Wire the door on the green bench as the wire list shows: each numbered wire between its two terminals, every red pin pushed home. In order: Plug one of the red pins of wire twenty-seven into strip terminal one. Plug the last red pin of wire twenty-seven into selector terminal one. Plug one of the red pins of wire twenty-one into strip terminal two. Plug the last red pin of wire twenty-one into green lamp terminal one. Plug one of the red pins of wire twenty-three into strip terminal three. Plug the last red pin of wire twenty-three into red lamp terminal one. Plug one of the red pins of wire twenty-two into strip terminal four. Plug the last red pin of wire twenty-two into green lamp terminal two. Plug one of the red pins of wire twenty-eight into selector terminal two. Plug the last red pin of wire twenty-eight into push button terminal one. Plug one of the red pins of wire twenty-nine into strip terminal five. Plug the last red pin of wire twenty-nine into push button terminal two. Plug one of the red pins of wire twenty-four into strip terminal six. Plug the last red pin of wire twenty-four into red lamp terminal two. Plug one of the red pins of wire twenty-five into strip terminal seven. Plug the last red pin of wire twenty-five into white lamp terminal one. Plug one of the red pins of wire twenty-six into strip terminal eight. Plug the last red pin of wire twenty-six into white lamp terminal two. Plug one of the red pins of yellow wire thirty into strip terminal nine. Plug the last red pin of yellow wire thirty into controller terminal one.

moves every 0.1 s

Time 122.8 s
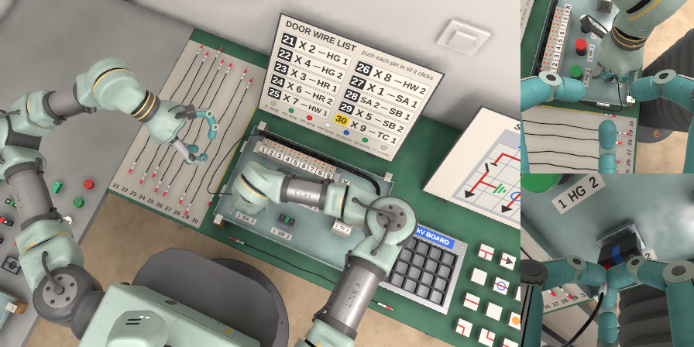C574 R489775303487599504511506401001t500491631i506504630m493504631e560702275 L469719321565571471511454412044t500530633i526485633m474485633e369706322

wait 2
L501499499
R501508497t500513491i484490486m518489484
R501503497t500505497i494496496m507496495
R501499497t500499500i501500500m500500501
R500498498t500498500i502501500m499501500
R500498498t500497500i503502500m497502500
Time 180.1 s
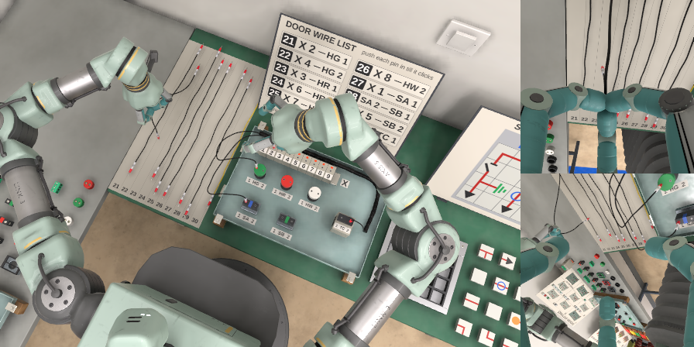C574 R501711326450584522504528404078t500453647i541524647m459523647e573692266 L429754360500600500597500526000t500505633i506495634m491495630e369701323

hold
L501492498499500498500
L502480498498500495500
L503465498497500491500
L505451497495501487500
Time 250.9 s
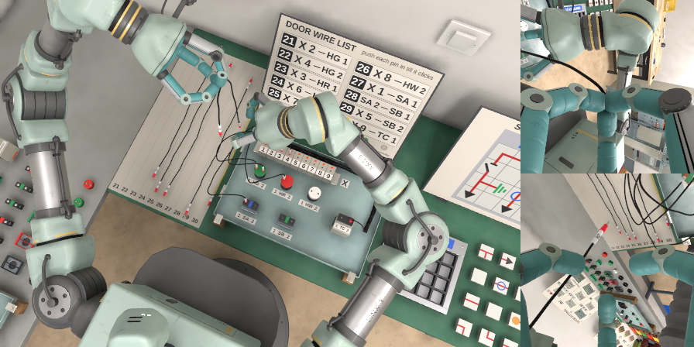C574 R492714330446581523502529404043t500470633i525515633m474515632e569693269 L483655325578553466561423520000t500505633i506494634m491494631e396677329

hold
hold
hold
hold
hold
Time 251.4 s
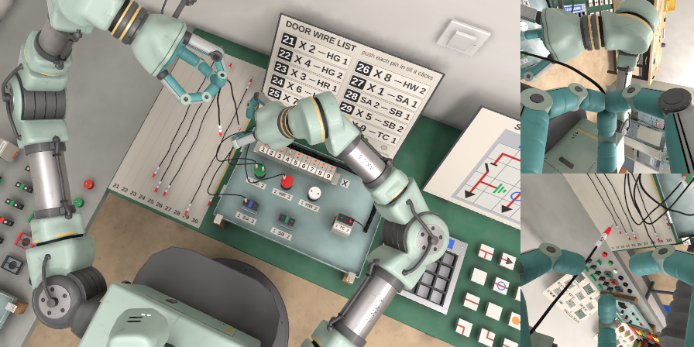C574 R492714330446581523502529404043t500470633i525515633m474515632e569693269 L483655325578553466561423520000t500505633i506494634m491494631e396677329

hold
hold
hold
hold
hold
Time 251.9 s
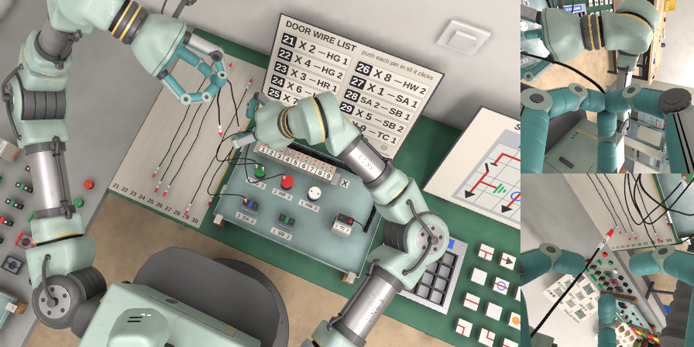C574 R492714330446581523502529404043t500470633i525515633m474515632e569693269 L483655325578553466561423520000t500505633i506494634m491494631e396677329

hold
hold
hold
hold
hold
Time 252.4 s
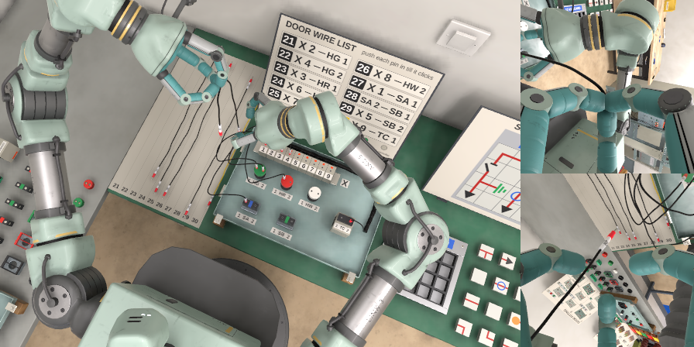C574 R492714330446581523502529404043t500470633i525515633m474515632e569693269 L483655325578553466561423520000t500505633i506494634m491494631e396677329

R497510503502500501500t500504500i498499500m501500501
R493520507503500501500t500505500i496498500m504498501
R489527510503500502500m504498500
R487523510503500501500t500505498i494496497m506496497
R486519508502500501500t500501500i499499500m502499500
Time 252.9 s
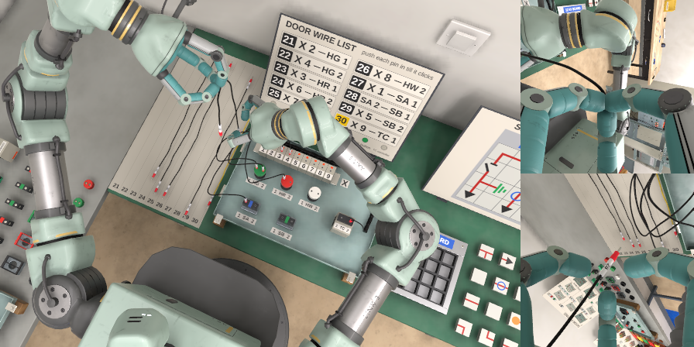C574 R488723334445579526502532405031t500477632i520512632m479512631e567700271 L483655325578553466561423520000t500505633i506494634m491494631e396677329

R485515506t500504497i493496496m507496496
R490509503t500498501i502501501m499501501
hold
L501499498
hold
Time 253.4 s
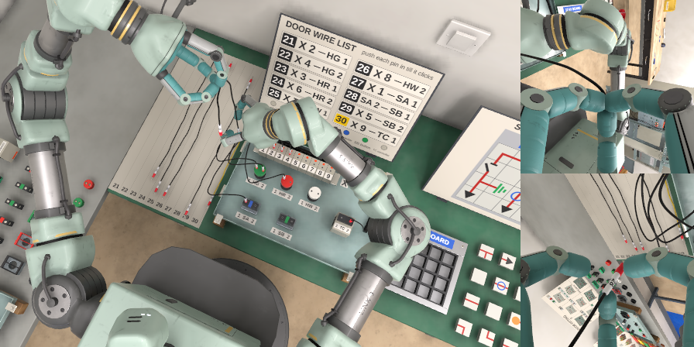C574 R485726335445579526502533406033t500475633i521512632m479512632e564702273 L483655325578553466561423520000t500505633i506494634m491494631e396677329

hold
R501499497t500503499i498499499m502499499
R501499495t500508496i491495495m509495495
Rt500505500i496498500m504498500
Rt500503501i498499502m502498502
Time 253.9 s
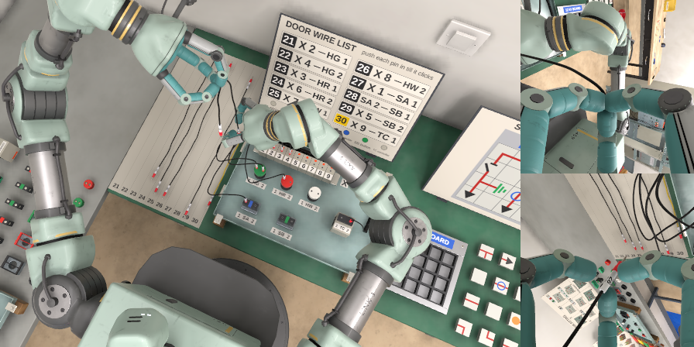C574 R485726334445579527502533406022t500481631i517510631m484510631e565703272 L483655325578553466561423520000t500505633i506494634m491494631e396677329

R500499498t500501502i499499503m501499503
Rt500502501i497498501m503498501
Rt500504500i496498500m504498500
Rt500504500i496497500m505498500
Rt500504500i496498500m504498500
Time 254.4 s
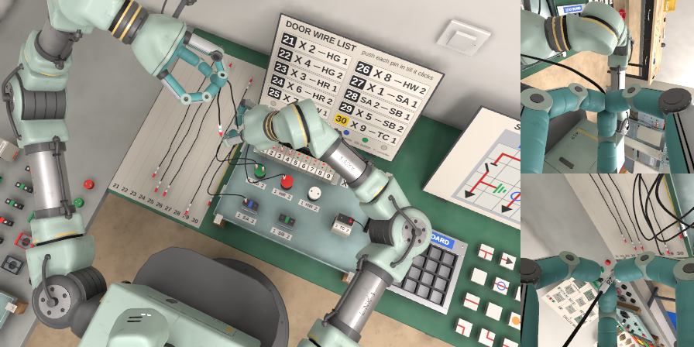C574 R485726334445579526502533406013t500485633i513507633m488507633e565703272 L483655325578553466561423520000t500505633i506494634m491494631e396677329

Rt500504500i496498500m504497500
Rt500504500i495498500m504497500
Rt500504500i496497500m504497500
Rt500505500i496497500m505497500
Rt500499500i495497500m500500499
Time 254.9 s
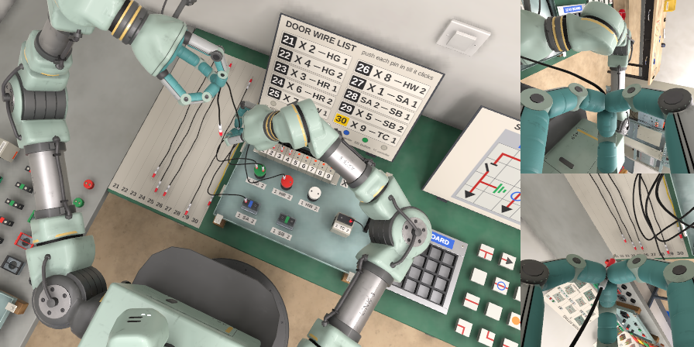C574 R485726334445579526502533406003t500490634i508504634m492505634e565703272 L483655325578553466561423520000t500505633i506494634m491494631e396677329

Rt500504496i494497495m507496494
Rt500512491i486492486m516490485
Rt500517486i481489479m522487478
R501499497500499499500t500513490i485492485m517489484 L500500496
R504503488499497496500t500513491 L496509489
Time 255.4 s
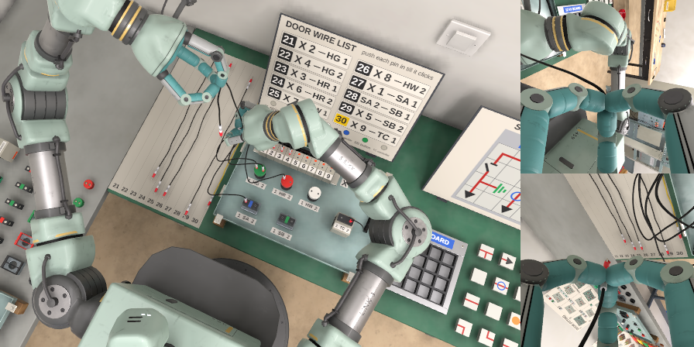C574 R485727334445579526503533406000t500491632i506503632m493505632e565703272 L483655325578553466561423520000t500505633i506494634m491494631e396677329

R507508477498494492500 L492519481
R510512466497492488500 L488528473
R511514461496490486500 L485532468
R511515459495490485500 L484534466
R512517459495489485500 L484536466
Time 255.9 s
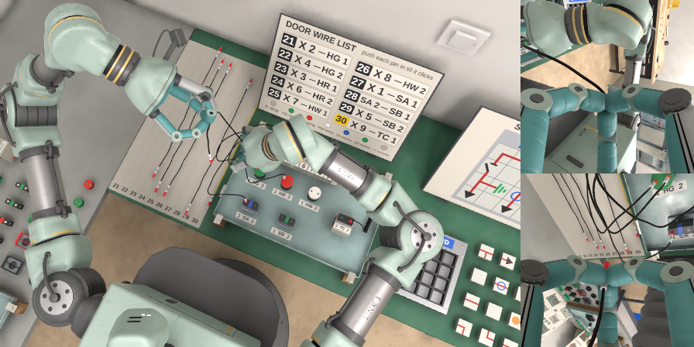C574 R490733319458590515521526406000t500491632i506503632m493505632e568698270 L477668313578553467561423520000t500505633i506494634m491494631e387688329

R512518459495490485500 L485537467
R512521461495490485500 L484540468
R510525465496491486500 L483544473
R508531471496492488500 L481550479
R505536479497494491500 L479555487
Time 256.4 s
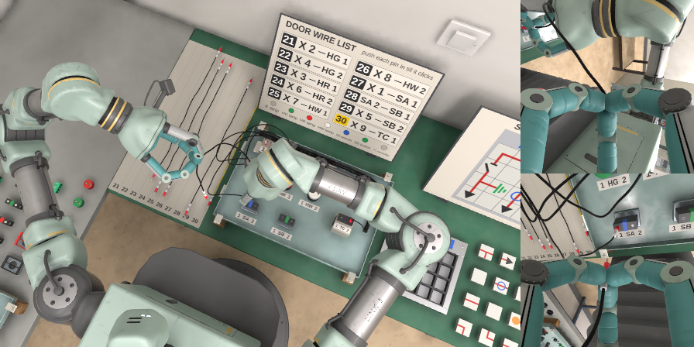C574 R495745304477597505538514408000t500491632i506503632m493505632e570694268 L469688302578553467560423520000t500505633i506494634m491494631e374702325

R503539487498495494500m516488484 L477558493
R502541492498496495500 L476559499
R502541494499497496500 L476559501
R501538495499498497500 L478554502
R501532496500498498500 L481545501
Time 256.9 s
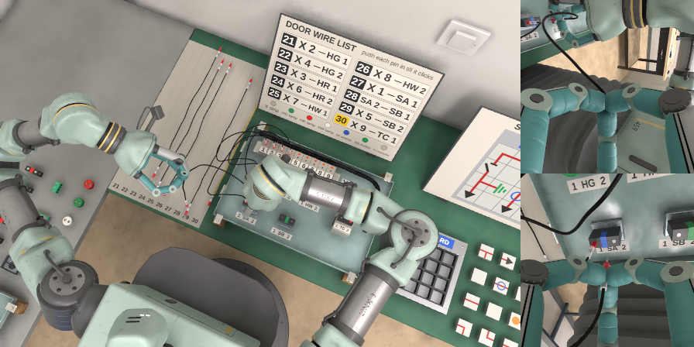C574 R495763301483599501543508410000t500491632i506503632m493505632e569702269 L459714302578552466560423520000t500505633i506494634m491494631e354716311

R501519497 L488528500
R501508498
L500502499
Rm516487484
hold
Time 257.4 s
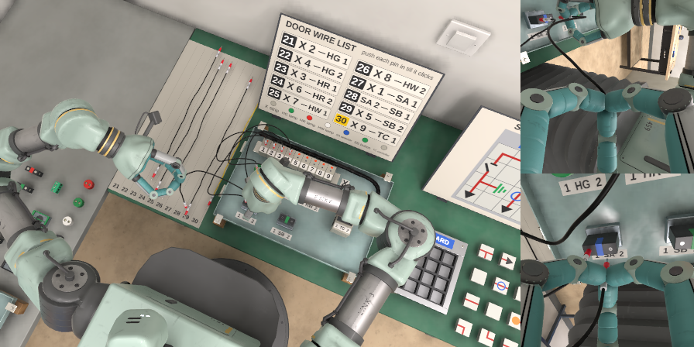C574 R496767301484599501544508411000t500491632i506503632m493505632e568705269 L457720302578553466561423520000t500505633i506494634m491494631e349717306

hold
hold
R502504500499500498500
R503508501499500497500
R502510501499500497500
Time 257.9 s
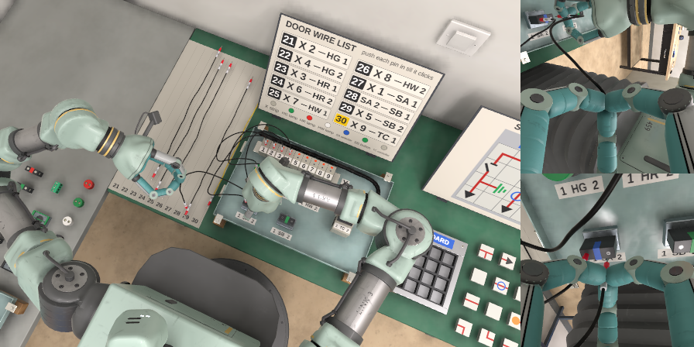C574 R496769301486599500544506411000t500491632i506503632m493505632e568706270 L457720302578553466561423520000t500505633i506494634m491494631e349717306

R500508500500500497500
R499506498
R499504497i484492485m515486484
R498503496
R498503496
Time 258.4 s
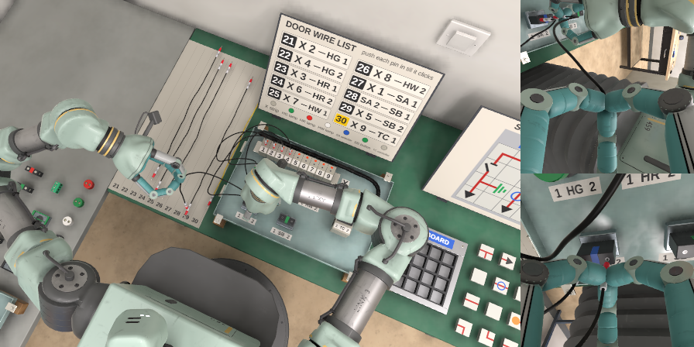C574 R495772301488599500544505411000t500491632i505503632m493505632e566707271 L457720302578553466561423520000t500505633i506494634m491494631e349717306

R499503497
R501504499
R501506499t500514489i484492484m516485483
R501509499t500515488i482490482m519484480
R501513499t500517486i480489479m521483477
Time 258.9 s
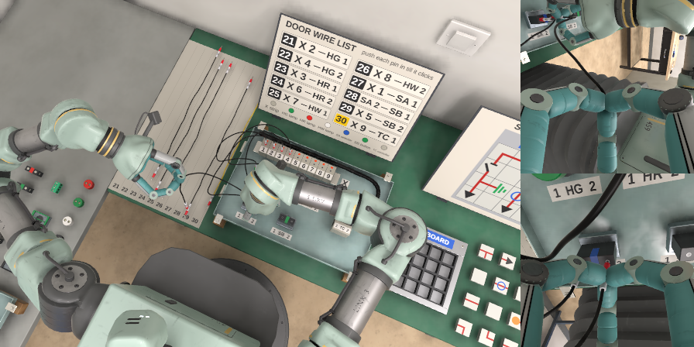C574 R495773301488599501545506411000t500491632i505503632m492504632e566708271 L457719302578553466561423519000t500505633i506494634m491494631e349717306

R501516499t500518485i479489478m522483476
R501516498i479488477m524486476
Ri479488479
R501509498
hold
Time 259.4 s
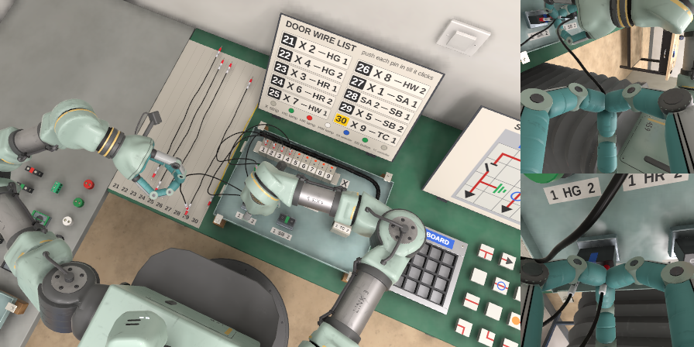C574 R495775301488599501545506411000t500491631i505504630m491503632e566709271 L457720302578553466561423519000t500505633i506494634m491494631e349717306

hold
hold
R501503498t500518486i479487479
R501499498t500514489i483490483m521490480
R501498498t500502496i497497494m508498492
Rt500490500i510505501m493506499
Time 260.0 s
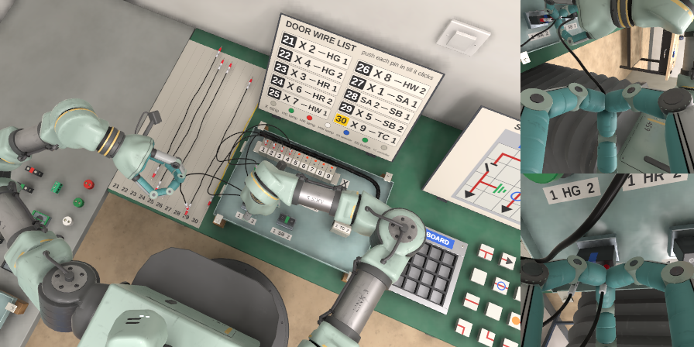C574 R495775301488599500545505411000t500491631i505503630m491503632e566709271 L457720303578553466561423520000t500505633i506494634m491494631e349717306

Rt500487501i514508502m489508500
R501495499t500486503i515509504m488508502
R501485499t500494501i508505502m493504501
R502474499t500499501i502501501m498501501
R503463498t500501500
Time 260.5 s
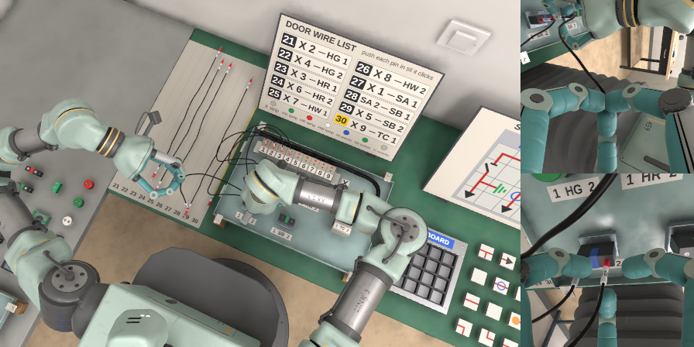C574 R496771301488599500544505411030t500477633i520511633m480511632e566706271 L457719302578553466561423520000t500505633i506494634m491494631e349717306

R504457498500501501500t500497500i503502500m497502500 L502498498
R507452498501502504500t500493500i507504500m494504500 L512493496
R512449497501504506500 L524486493
R519445495502506509500m496502500e526483477 L538480491
R524444491502507511500 L546476489
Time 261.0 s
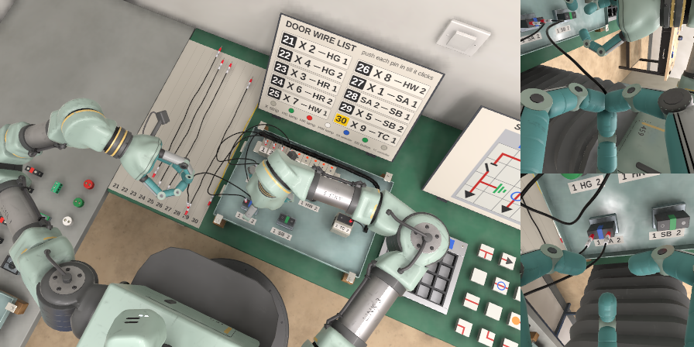C574 R499750300482598502540509409042t500471633i525515633m475515633e572695266 L463716301578553466561423520000t500505633i506494634m491494631e357718313

R528448481503509513500 L551476486
R531456470503510514500 L552479482
R532466458504510514500 L552484479
R532474451504510514500 L552488476
R532480447503509514500 L552493475
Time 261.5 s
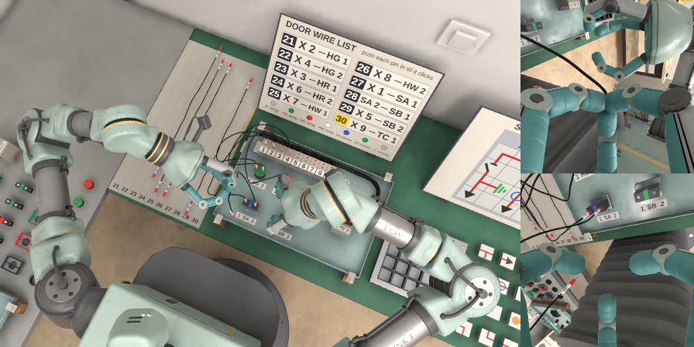C574 R512732288464592512523521405044t500470633i526515633m474515633e591695244 L486708294578553466561423519000t500505633i506494634m491494631e384715328

R530484448503509514500 L552498474
R522488455503509513500 L551503475
R510493466503508512500 L549507476
R495499483502506510500 L541507479
R484504498501504507500 L531507484
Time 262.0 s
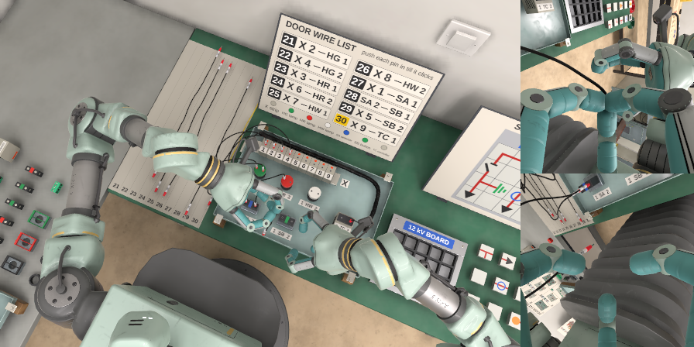C574 R520727270449583522506529405044t500470633i526515633m474515633e601701215 L509710283577553466561423519000t500505633i506494634m491494631e411714333

R483504504500502504500 L517503491
R489502504
hold
hold
hold
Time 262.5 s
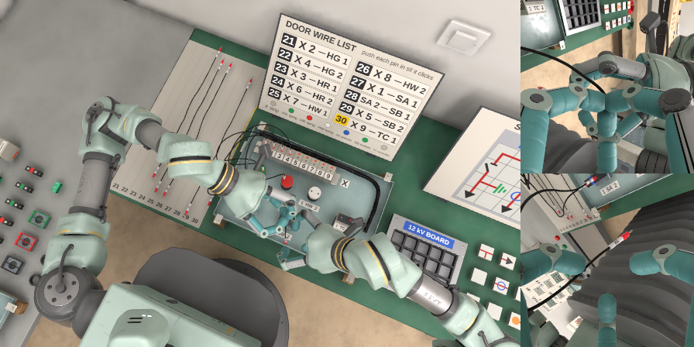C574 R516728271446581523503529404044t500470633i526515633m474515633e601703218 L514711281578553466561423520000t500505633i506494634m491494631e416714333

L499499498
hold
R498499501
R497500501
hold
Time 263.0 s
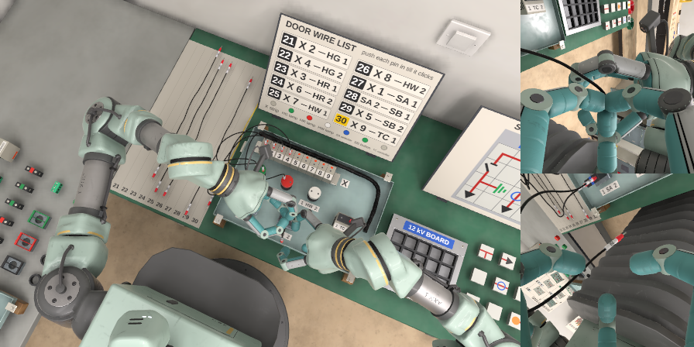C574 R516729272446581523503529404044t500470633i526515633m474515633e601704218 L514711281578553466561423520000t500505633i506494634m491494631e416714332

hold
hold
hold
hold
hold
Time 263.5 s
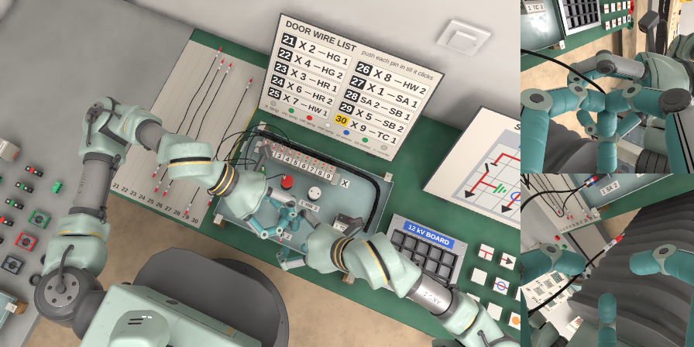C574 R516729272446581523503529404044t500470633i526515633m474515633e600704218 L514711281578553466561423520000t500505633i506494634m491494631e416714332

hold
R496510502496501501500t500502500i498499500m502499500
R492521505491501502500t500507498i493496497m507496497
R489527507489500503500t500504500i497498500m503499500
R487525508491500502500t500505498i493496497m506496497
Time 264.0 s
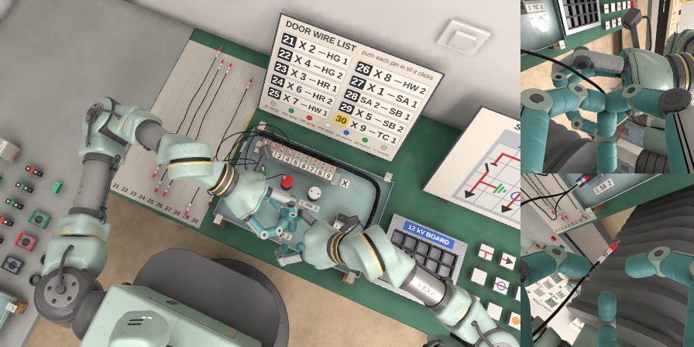C574 R514735273444581517502521402034t500475632i522513632m478513631e599707222 L514711281578553466561423520000t500505633i506494634m491494631e416714332

R485520506t500511494i485491491m514492491
R483516505t500501499i497498499m503498499
R487509502500500500500t500496503i505503504m495503504
hold
hold
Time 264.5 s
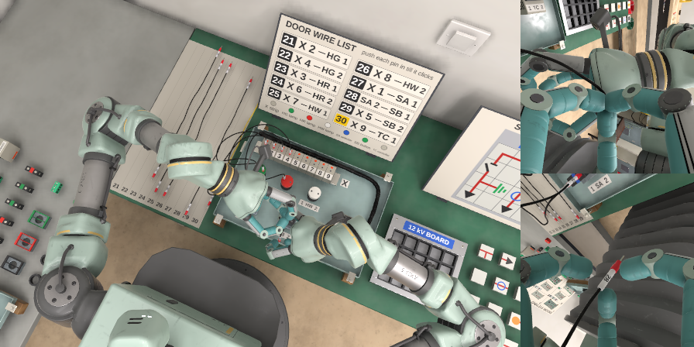C574 R509741275443581513502517401030t500476632i519511632m480511632e597712228 L513711281578553466561423520000t500505633i506494634m491494631e416714333

hold
R498499500t500503500i499500500
R497500500t500506498i495497498m505497498
Rt500504500i497498500m503498500
Rt500504500i496497500m504498500
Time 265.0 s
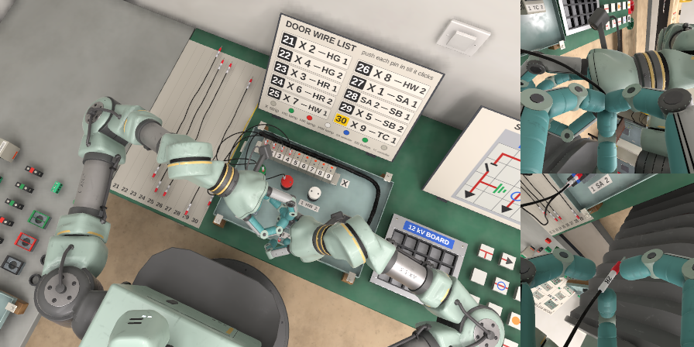C574 R508742275443581513502517402025t500480632i518510632m481511632e597712228 L514711281578553466561423520000t500505633i506494634m491494631e416714332

Ri497498501m503498501
Rt500503500i496498500m504498500
Rt500503500i496498500m504498500
Rt500504500i496497500m504498500
Rt500504500i496497500m504498500
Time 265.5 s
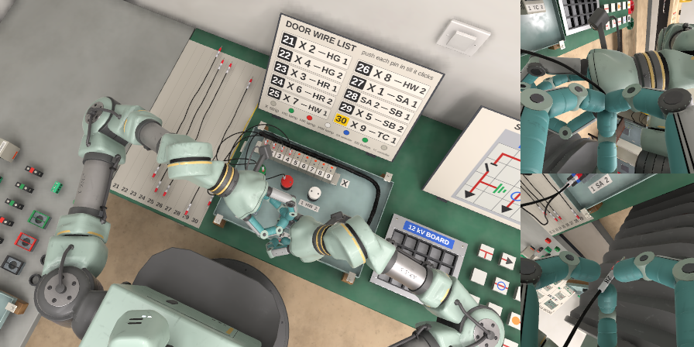C574 R508742275443581513502517402013t500485633i512507633m487508632e597712228 L514711281578553466561423520000t500505633i506494634m491494631e416714332

Rt500504500i496497500m504498500
Rt500504500i495498500m504498500
Rt500504500i495498500m504497500
Rt500504500i495498500m504497500
Rt500501499i498499498m502499498
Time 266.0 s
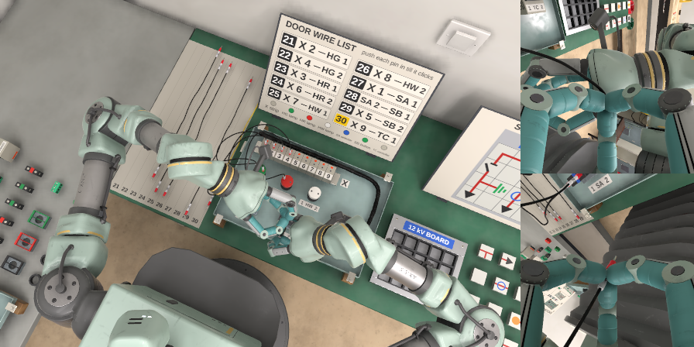C574 R508742275443581513502517402003t500490633i506504633m491506634e597712228 L514711281578553466561423520000t500505633i506494634m491494631e416714332

Rt500508493i490494490m511493490
Rt500515488i482489481m519489481
Rt500517485i479488478m522487477
R499500501500499499500t500517486i480488479 L498500501
R500503508500496494500m522486477 L494507507500499500500
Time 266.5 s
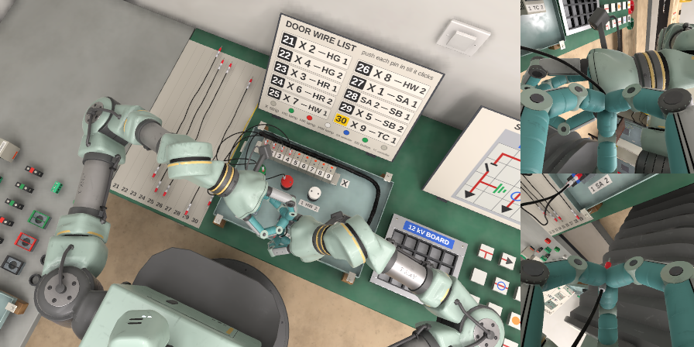C574 R509742276444582513502517402000t500491631i505503631m492506632e597712229 L513711281578553466561423519000t500505633i506494634m491494631e416714333

R502506516501492489500 L489515515500498500500
R503509522501488485500 L485521520500497500500
R504510524501487484500 L483523523
R504512524500487483500 L483525522500497500500
R504513523501487483500 L483527522500497500500
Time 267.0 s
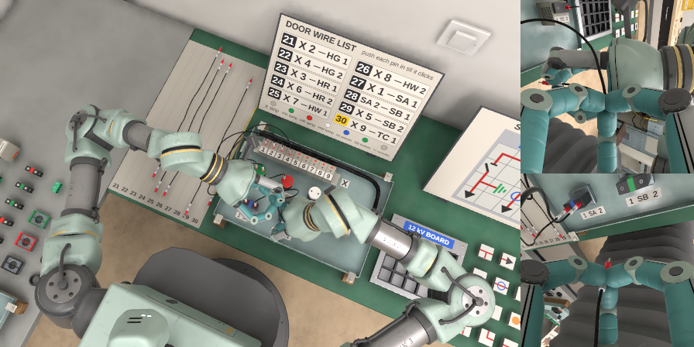C574 R511747285462592505523515404000t500491632i505503631m492505632e591706242 L507721291579553469560423522000t500505633i506494634m491494631e405721331

R504518522501487483500 L482533520500497500500
R504524520501488484500t500518486i479487478m523486477 L480539518500497500500
R503531515501490487500 L476548513500496500500
R501535510501492490500 L473554508501496500500
R500534504501494493500t500518484i478487476m523486475 L474552503501496500500
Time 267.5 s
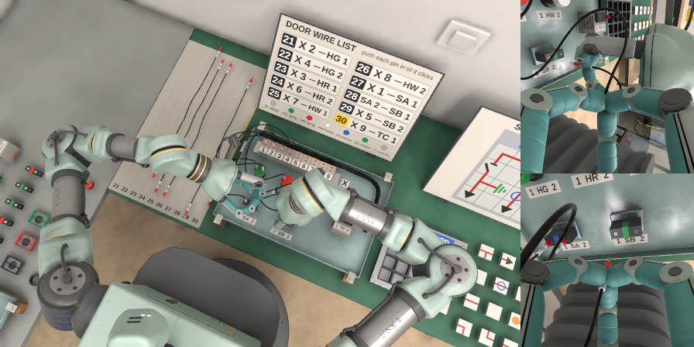C574 R513760293481598501541509409000t500491632i505503632m492505632e584703254 L498741298581553473559423525000t500505633i506494634m491494631e387733324

R500530502501496495500 L478544501500497501500
R500519500 L486527499500498501500
hold
L499502499
hold
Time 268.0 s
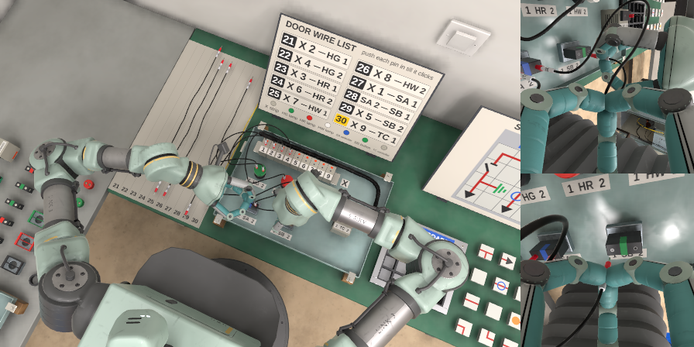C574 R513767293484599501544508411000t500491632i505503632m492505632e582706256 L493751298581553475559423526000t500505633i506494634m491494631e378738318

hold
hold
hold
R500498498
R501498498
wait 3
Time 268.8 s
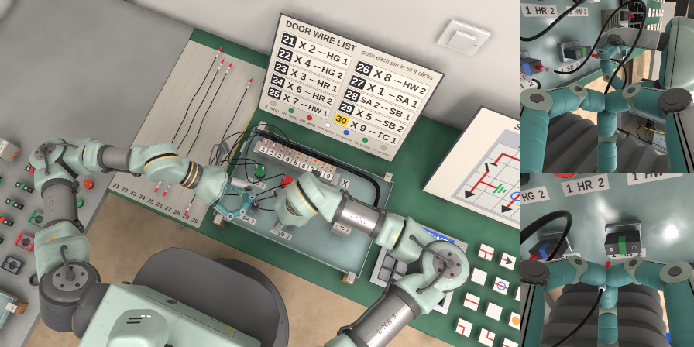C574 R513767293484599501544508411000t500491632i505503632m492505632e582706255 L493751298581554475559423526000t500505633i506494634m491494631e378738318

R500504499
R501509500
R501511500
R500509499500500501500
R499505498
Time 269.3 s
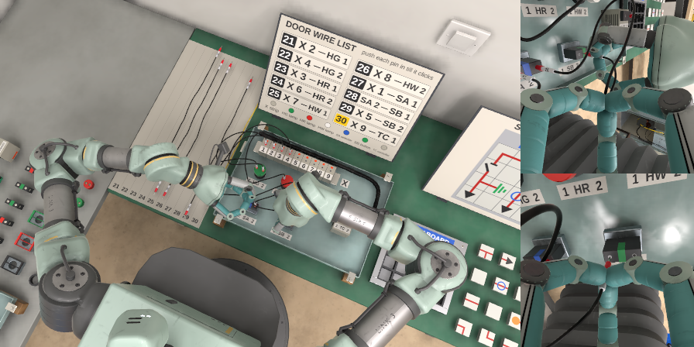C574 R513770293483599501544508411000t500491632i505503632m492505632e582708255 L493751298581553475559423526000t500505633i506494634m491494631e378738318

R498504497
R498503497 Lt500500498i497504497m499500500
R498504496 Lt500507499i504500498m497498501
R499504497 Lt500511500i508497499m495497502
R500505498 Lt500511500i509496500m495497502
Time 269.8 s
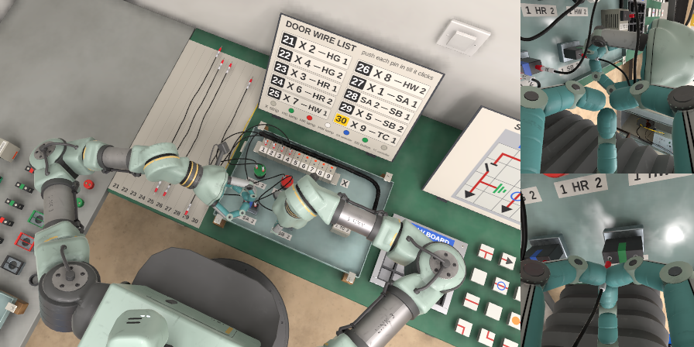C574 R513772293483599501544509411000t500491632i505503632m492505632e582710255 L493751298581553475559423526011t500513633i511494632m488493632e378738318

R500507499 L499498499t500506500
R500509499 L498497500i503499500
R500513499 L488491503
R501516498 L478485507500499500500
R501516498 L466482513498496502500
